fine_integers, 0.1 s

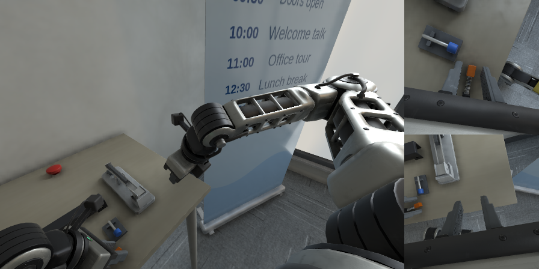R 388 -198 895, 47 11 -88, 23 -97 0, 32. L 378 -3 772, 18 -40 -90, -91 -41 -1, 33. Base. Camera 110 -56 1208, 67 -53 -52, -62 -78 0
38836,-19774,89490,-29714,-3505,-7618,3173,37791,-348,77167,23883,-15511,5555,3287,0,0,0

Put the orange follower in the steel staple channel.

38829,-19774,89479,-29715,-3506,-7615,3173,37783,-331,77187,23749,-15542,5512,687,5,3,2
